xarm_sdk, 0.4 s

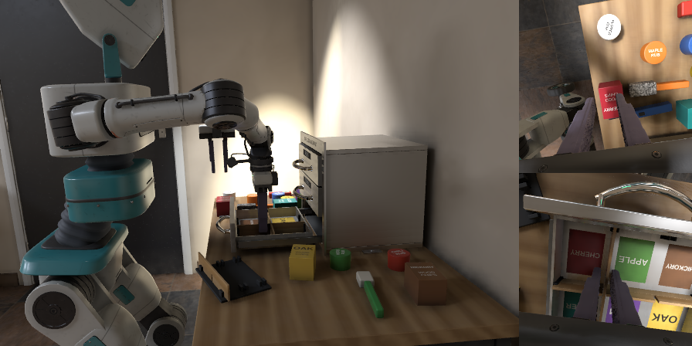R 451 -25 51, -1 0 -100, 2 100 0, 16. L 330 329 160, 0 0 -100, 100 -3 0, 34. Base. Camera 355 -1058 417, 9 98 -20, 99 -10 -4
right.set_servo_cartesian([450.8, -24.9, 51.0, -180.0, -0.4, 178.9])
right.set_gripper_position(106)
left.set_servo_cartesian([329.6, 328.8, 159.5, 179.8, 0.0, 88.5])
left.set_gripper_position(225)
base.move(0.0, 0.0, 0.0)

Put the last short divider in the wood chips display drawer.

right.set_servo_cartesian([450.9, -24.3, 57.5, -180.0, -0.3, 178.9])
left.set_servo_cartesian([329.5, 329.1, 159.3, 179.8, 0.0, 88.5])
base.move(0.1, 0.0, 0.0)
